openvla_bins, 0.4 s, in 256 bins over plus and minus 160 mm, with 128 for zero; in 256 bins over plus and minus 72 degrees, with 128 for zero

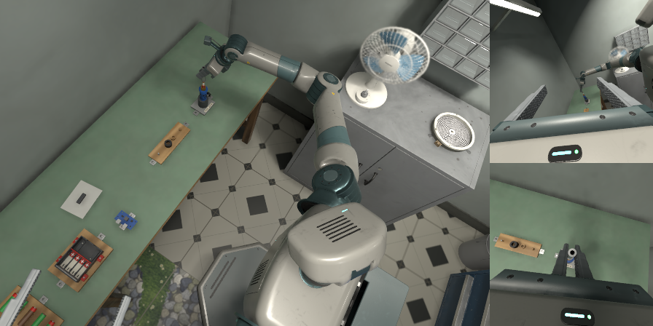R -179 -368 1316, -58 12 81, 42 -81 42, 15. L -255 199 497, 24 -84 48, 86 41 29, 128. Base. Camera 2094, 13 -40 -91

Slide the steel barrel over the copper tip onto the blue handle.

128 131 135 128 128 128 0 128 128 128 128 128 128 255 128 128 128
